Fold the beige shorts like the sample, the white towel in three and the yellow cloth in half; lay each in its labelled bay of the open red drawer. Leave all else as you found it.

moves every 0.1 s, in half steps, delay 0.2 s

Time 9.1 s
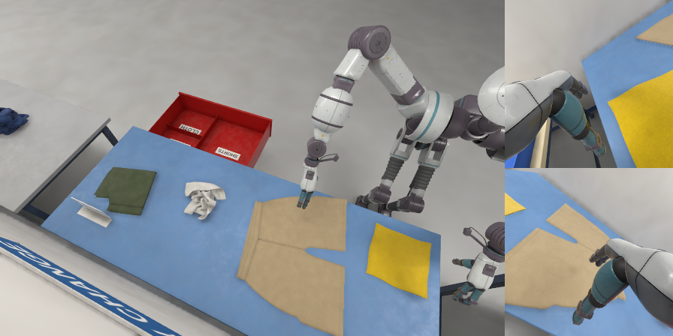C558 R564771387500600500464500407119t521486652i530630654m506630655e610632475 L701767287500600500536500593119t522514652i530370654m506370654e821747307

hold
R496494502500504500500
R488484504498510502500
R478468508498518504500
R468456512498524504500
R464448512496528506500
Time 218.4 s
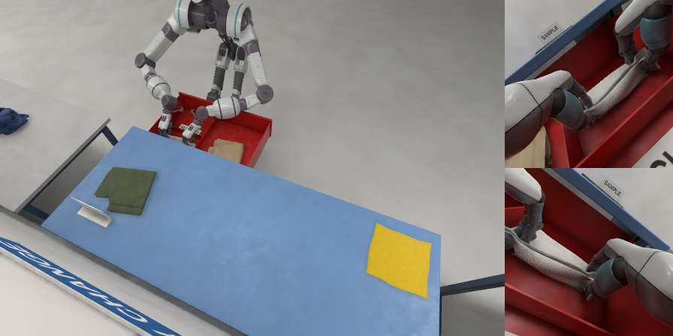C558 R341842542493598483461482410007t523546652i530574655m506574654e292779672 L383842524489598486562518576009t523454653i530425655m505424654e517786585

R502500502t498491500i500507500m500506500 L502500502502500496500t500506500i500495500m500496500
R502500502504500500500t500498500i500504500m500502500 L502500502t500501500i500499500m500499500
Rt500498500i500507500m500504500 L502500502504500498500t500502500i500497500m500496500
R500498502504500498500t501500500i500502500 L502500504504500498500t500499500i500499500m500499500
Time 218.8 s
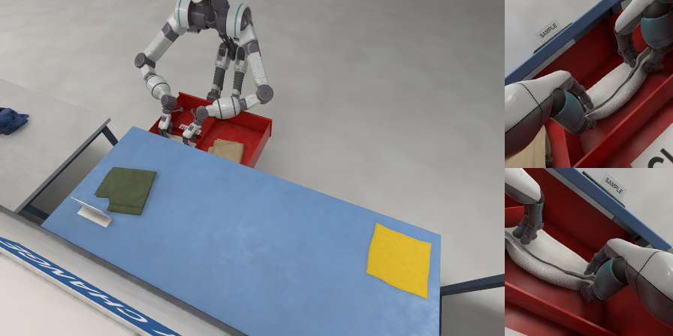C558 R342842543494599486461485409024t521535653i530579654m506579654e291779672 L384842525491599488562515577024t521465653i530421655m505421655e517785585

R502500504t500496500i500504500m500506500 L502498502502500498500t500503500i500496500m500495500
R502500504504500498500t500499500i500500501m500502500 L502500502502500498500t500501500i500499500m500499500
Rt500496500i500503500m500504500 L502502502504500498500t500504500i500496500m500496500
R500500500502500498500t500498500i500501500m500501500 L500500502504500498500t500501500i500499500m501500500
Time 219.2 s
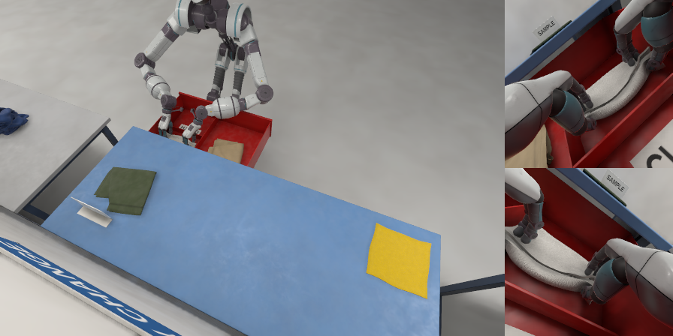C558 R342842543495599488461487409028t521534653i530583654m506582654e291779671 L384842525492599490562513577026t521465653i530419655m505419655e516785584

R502500502504500498500t500495500i500504500m500505500 L500500502502500498500t500504500i500496500m500496500
Rt500499500i500501500m500501500 L502500502502500498500t501500500i500499500m500499500
R502500502502500500500t501496500i500504500m500504500 L502500502502500498500t501504500i500496500m500496500
R500500504502500500500t501495500i500505500m500505500 L502500502502500498500t500506500i500494500m500494500
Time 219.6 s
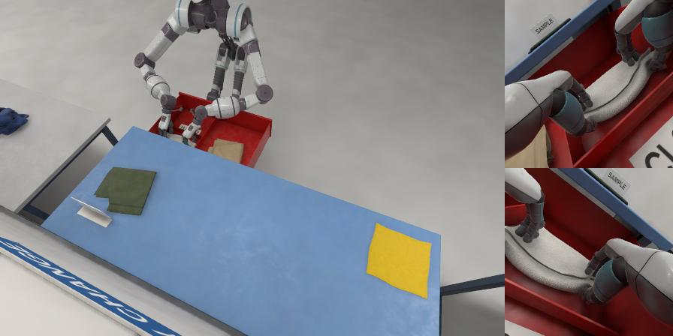C558 R342842544496599490461489409035t521530653i530586655m506586654e291778671 L384842526493599492563511577032t521468653i530416655m506416655e516784584

R500496502 L502496502502500498500t500507500i500493500m500493500
R500492500 L500492500
R500484498t500498500 L498482498498500500500m500498500
R498474496498500500500 L496474496498500502500
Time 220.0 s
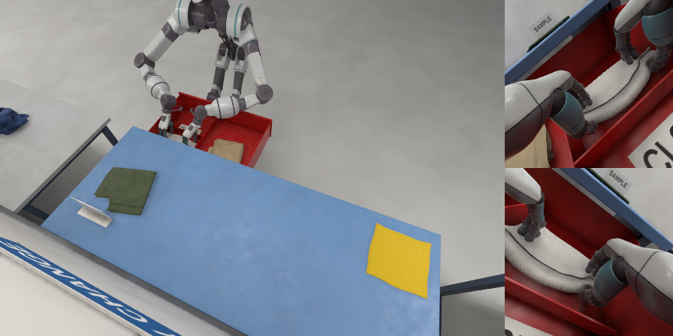C558 R342841545496600491461490408046t522525653i530591655m506592654e291778671 L385841526495600493563509577045t521474653i530409655m506409655e516784583

R496462492496500502500e490484496 L496462494496500504500
R496456490496500502500e488480494 L494456492
R496456488496500502500 L492456490496500502500
R496464490496500502500 L492462490496500502500
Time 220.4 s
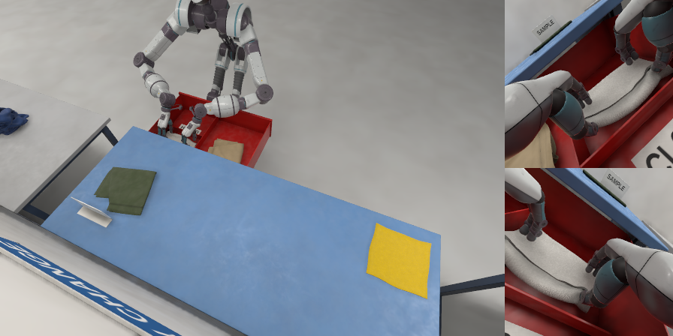C558 R342835543495599489461488409048t522524653i530592655m506592654e289775670 L384835526493599491563511577048t521476653i530408655m506408655e516782582

R496476494 L496480496498500502500e502490492
hold
L500500500
hold
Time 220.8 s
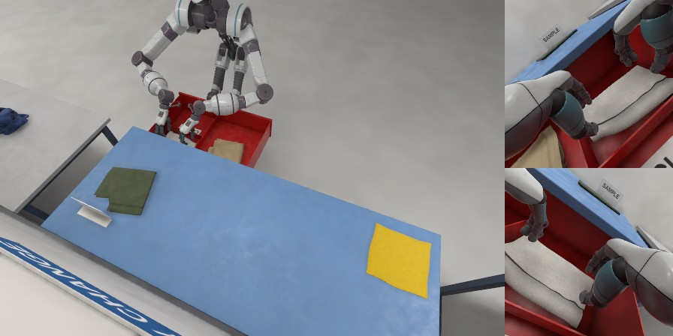C558 R341829542495599487461486409048t522524653i530592655m506592654e289774669 L383829524492599489562514577048t521476653i530408655m506408655e516780580

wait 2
R500504498t500501500i500499500 L498502496498500502500t500498500i500502500m500501500
R500506498498500500500t500506500i500496500m500499500 L496506492t500493499i500505499m500502499
R500510496496500500500t500502500i500498500 L494510486496500504500t500498500i500502500m500502500
R500512496496500502500t500504500i500496500m500495500 L492512482496500504500t500496500i500504500m500505500
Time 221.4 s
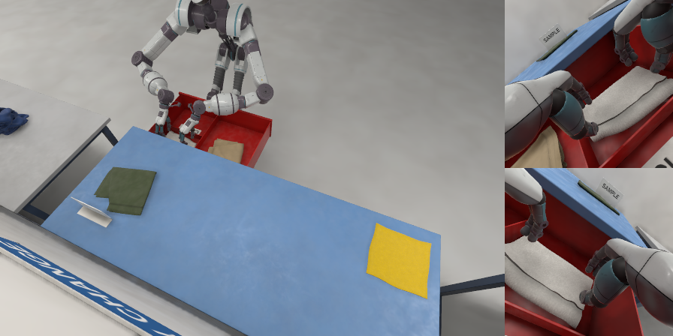C558 R341829541495599487461486409047t522524653i530591655m506592654e289774669 L383829523491599489562515577046t521475653i530408655m506408655e516781580

R500516496496500502500t500504500i500495500m500492500 L492514482496500504500t500497500i500504500m500507500
R500518494t500506500i500493500m500490500 L492516482496500504500t500495500i500506500m500510500
R498520494t500508500m500490500 L492518484496500502500t500493500i500505500m500505500
R498520494t500505500i500494500m500495500 L492520486t500495500i500506500m500505500
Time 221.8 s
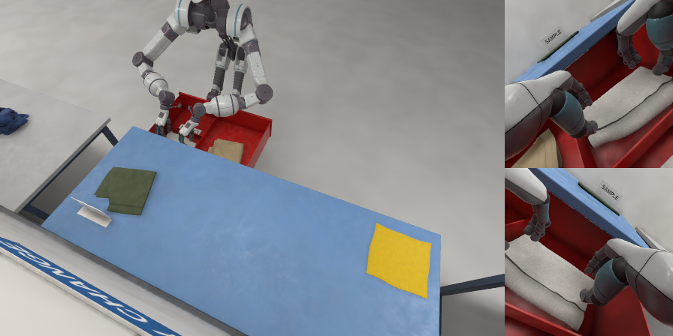C558 R341831541494599485461483409038t522528653i530587655m506588654e290776670 L381831520489598487562518576038t521471653i530413655m506413655e515782581

R498520496t500504500i500494500m500495500 L492522488i500505500m500505500
R500522496t499503500i500494500m500496500e504504498 L494524490t500497500i500505500m500505500
R500524496t499504500e504502498 L496524492502500500500t500496500i500505500m500504500
R500524498t500504500 L498524494502500498500t500496500
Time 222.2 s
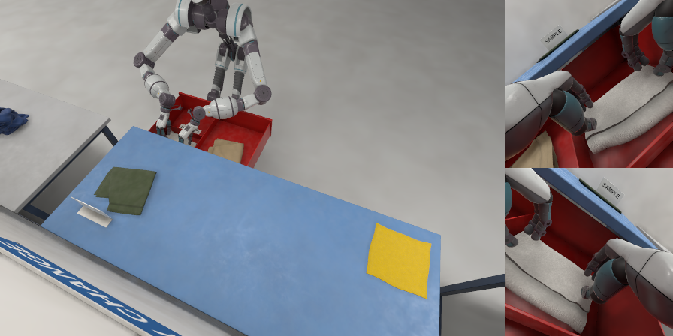C558 R341835540494599484461483409023t522535653i530579655m506579654e291777670 L379835517488598485562519576024t522465653i530420655m506420655e513784581

R500520500t500504499i500496499m500498500 L500520496t500499500
R498516500t500501500i500499500m501500500 L500516500t500492498i500506498m500504499
Rt500501500m500501500 Lt500498500i500501500m500501500
Rm500501500 Lt500496499i500502499m500501499
